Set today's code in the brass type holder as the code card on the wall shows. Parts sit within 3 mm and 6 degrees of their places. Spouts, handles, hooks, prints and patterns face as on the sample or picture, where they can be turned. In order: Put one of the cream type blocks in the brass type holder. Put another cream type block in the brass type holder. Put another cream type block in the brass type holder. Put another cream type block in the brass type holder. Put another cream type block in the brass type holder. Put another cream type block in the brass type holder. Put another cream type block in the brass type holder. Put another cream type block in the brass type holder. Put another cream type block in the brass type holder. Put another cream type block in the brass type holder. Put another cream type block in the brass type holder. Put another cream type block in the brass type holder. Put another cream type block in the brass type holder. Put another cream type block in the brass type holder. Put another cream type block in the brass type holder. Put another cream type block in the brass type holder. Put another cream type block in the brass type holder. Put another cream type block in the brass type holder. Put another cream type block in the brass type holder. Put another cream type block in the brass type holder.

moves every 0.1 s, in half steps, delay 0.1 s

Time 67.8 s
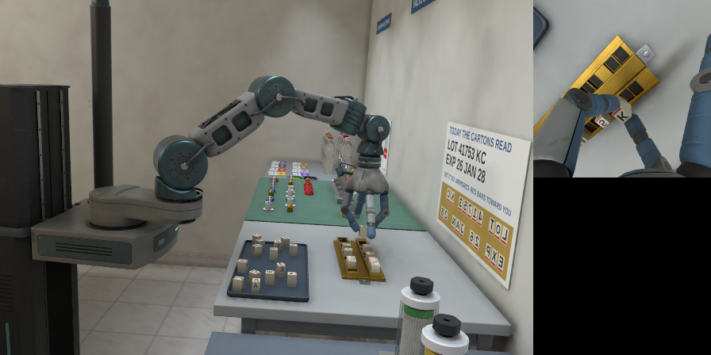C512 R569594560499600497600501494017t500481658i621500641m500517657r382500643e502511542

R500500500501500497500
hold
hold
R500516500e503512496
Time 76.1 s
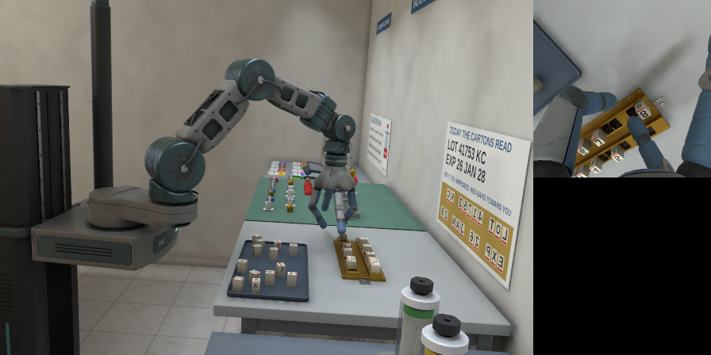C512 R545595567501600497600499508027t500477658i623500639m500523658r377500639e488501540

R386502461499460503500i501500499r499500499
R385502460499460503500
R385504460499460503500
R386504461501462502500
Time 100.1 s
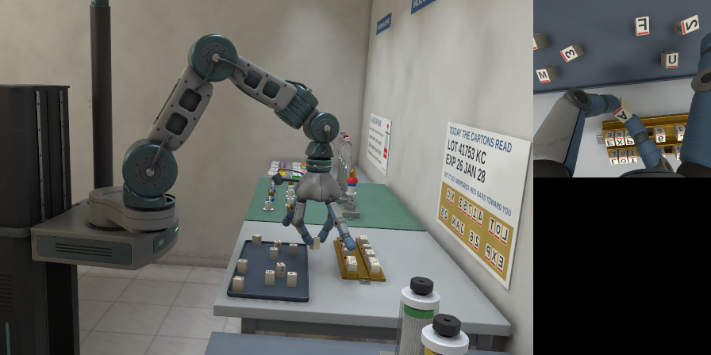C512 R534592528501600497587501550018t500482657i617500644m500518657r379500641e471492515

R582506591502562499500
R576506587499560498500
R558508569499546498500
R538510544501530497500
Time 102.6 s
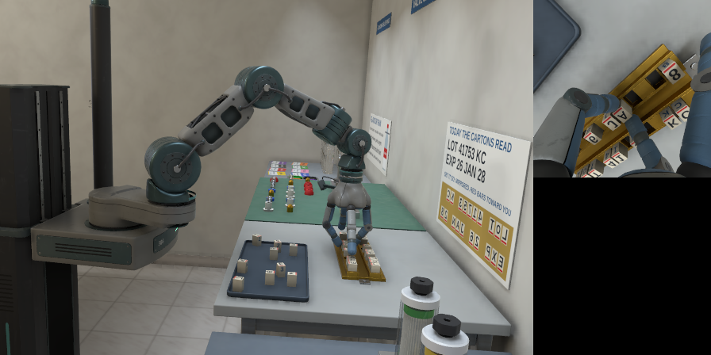C512 R556602552500600497600500494019t500481657i617500645m500519657r379500641e494506534

R500476500
R496460497t500498500i502500498r499500499
R482464482500502500500i505500496m500502500r498500498e476484479
R464478464500504500500t500499500i506500495r497500497
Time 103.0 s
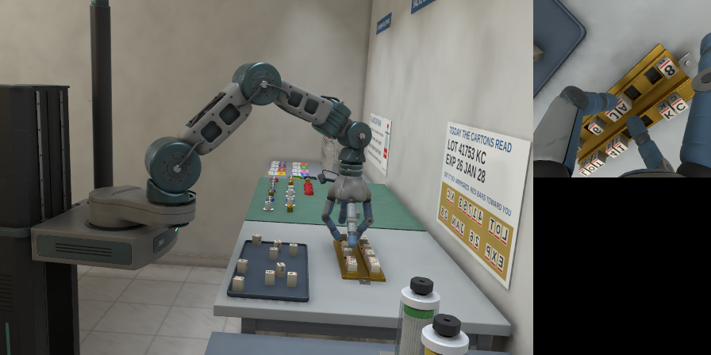C512 R555597552500600497600500494024t500478657i617500644m500521657r379500641e493504533

R439490437500506500500i505500496
R417496421501506502500i503500497
R405498411501506502500r499500499
R405500409500508500500
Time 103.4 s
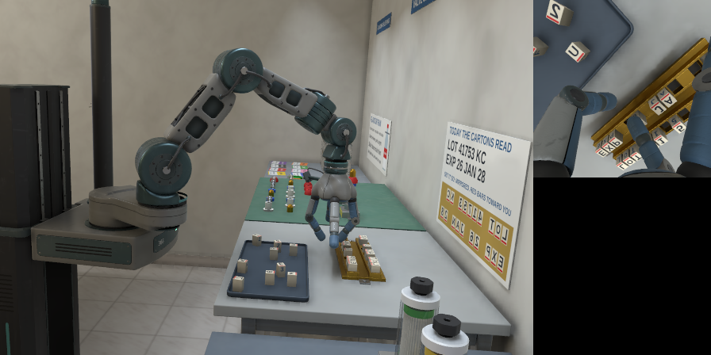C512 R541595538500600497599500490026t500478657i623500639m500523657r377500639e482497524

R405500411500508500500
R405500411501508502500
R407502410499506503500
R407504410499506503500
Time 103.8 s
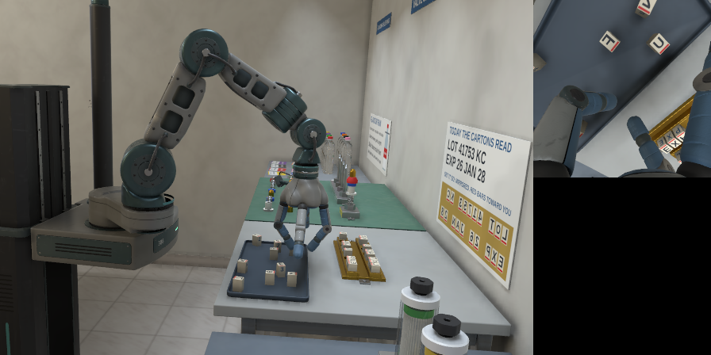C512 R521595519500600497599499484026t500478657i624500639m500523657r376500638e464490511

R405504411499508503500
R405504411501508502500
R407506410500508500500
R412506415498508501500
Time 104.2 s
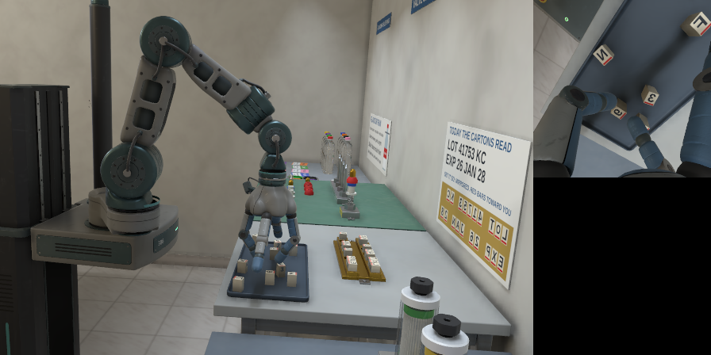C512 R501596501500600497598499479026t500478657i624500639m500523657r376500638e447486502

R431508434499506503500
R457508459
R481506480
hold
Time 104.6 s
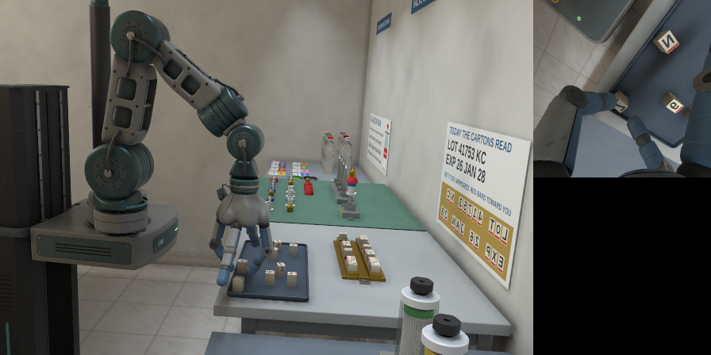C512 R489598489499600497597500476026t500478657i624500639m500523657r376500638e436484497

hold
R501500502
hold
R500506500
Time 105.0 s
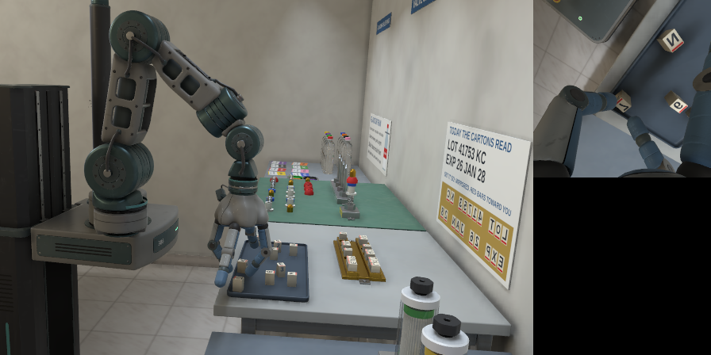C512 R488598488499600497597500476026t500478657i624500639m500523657r376500638e435484497

R500518500
R501526502
R501526502
R500518500t500505500m500495500
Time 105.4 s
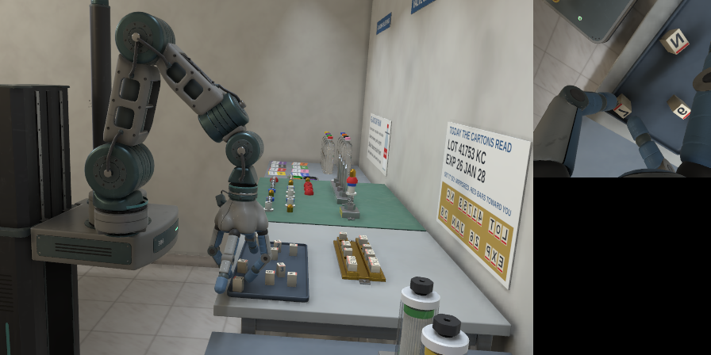C512 R488602488499600497597501476026t500478657i624500639m500523657r376500638e438485497

R500510500
Rt500505500
Rt500505500m500495500
R500494500t500501499m500498499
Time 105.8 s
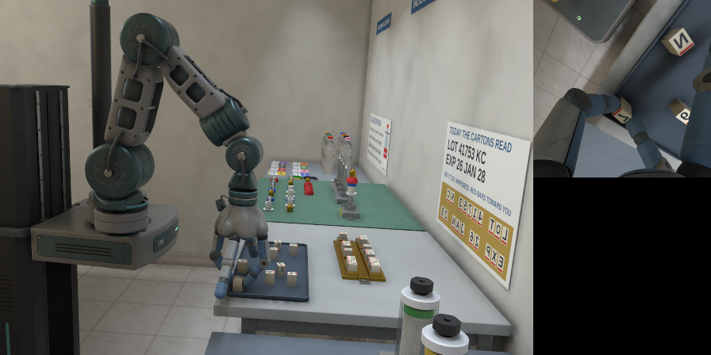C512 R488603488499600497597500476018t500482658i624500639m500519658r376500638e440485496

R500482500t500501499i499500501m500497499r502500501
R500466500i498500502m500497498r503500502
R500450500i497500502r504500503
R511448508i498500502r504500503
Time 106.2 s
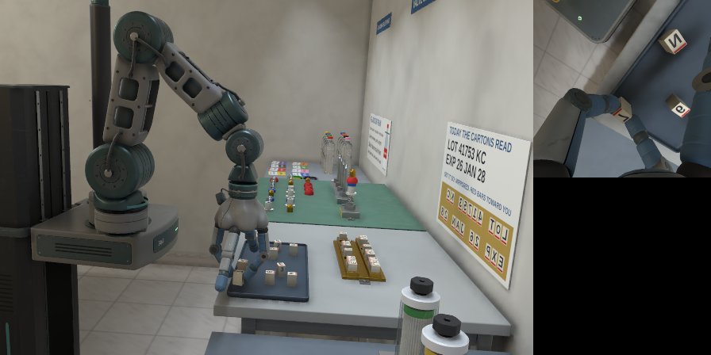C512 R488600488499600497597500476018t500482657i623500639m500518658r378500640e437485497

R531460520500498500500i498500502r502500502
R560478539500496500500i496500503m500498499r502500502
R588492558500494500500i498500502e573510515
R606500572500494500500r502500502e594516522
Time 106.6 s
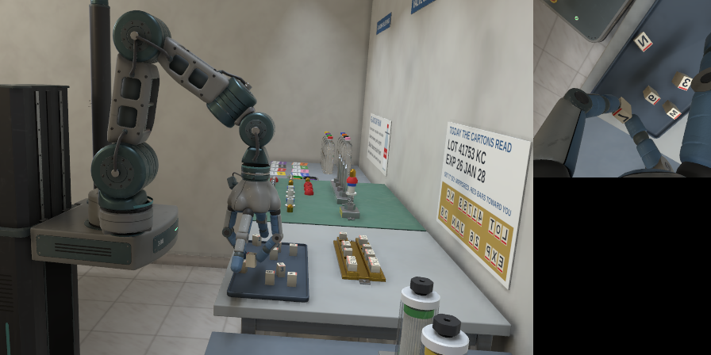C512 R497591494499600497598500478018t500482657i619500643m500518657r381500642e436484499

R611502576500494500500i498500501
R613502577500492500500i500500499
R612502575500492500500
R612502575501492497500i499500501
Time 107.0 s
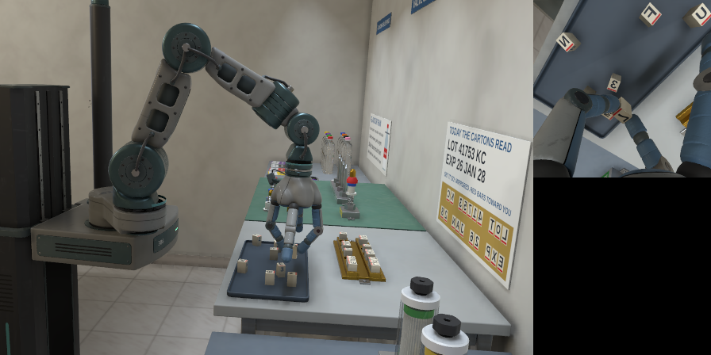C512 R520591510498600497599501483018t500482657i618500643m500518657r383500644e457488505

R611502576501492497500
R611502576499492498500
R611504573499494498500
R611506573501494497500
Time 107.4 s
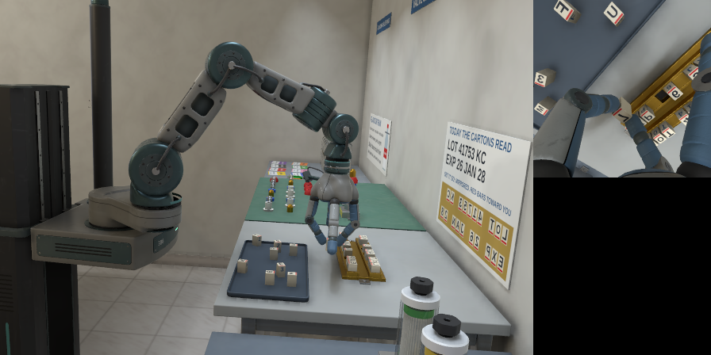C512 R544592526499600497599501488018t500482657i617500644m500518657r383500644e478495515

R611508573501492497500
R595508564
R567510547499496498500
R537506524
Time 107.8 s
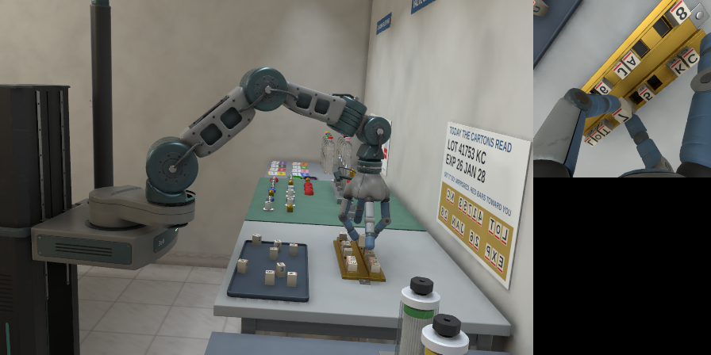C512 R565594540499600497600501492018t500482657i616500645m500518657r383500644e496506527

hold
R503500501
hold
hold
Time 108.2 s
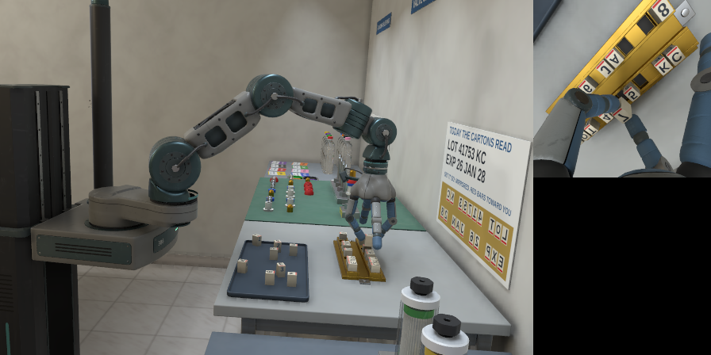C512 R568594542499600497600500493018t500482657i616500645m500518657r383500644e500510531

R502516499500498500500
R502530499
R500534500500498500500
R500526500
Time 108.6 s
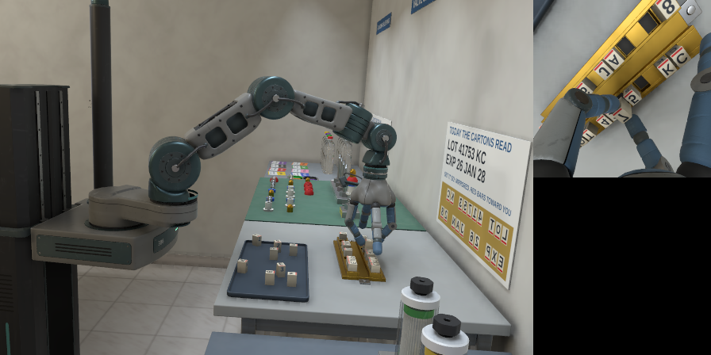C512 R568598542499600497600500494018t500482657i616500645m500518657r383500644e501511531

R500520500
R500516500e500510496
R498510501
R499502498
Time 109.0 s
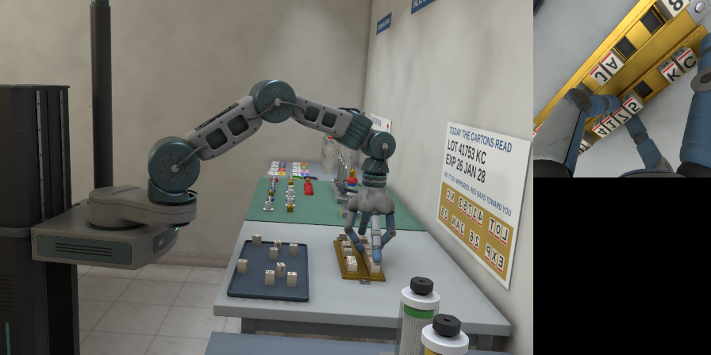C512 R568602542499600497600500495018t500482657i616500645m500518657r383500644e502513530

hold
hold
R500498500t500501500m500499500
Rt500499500m500501500
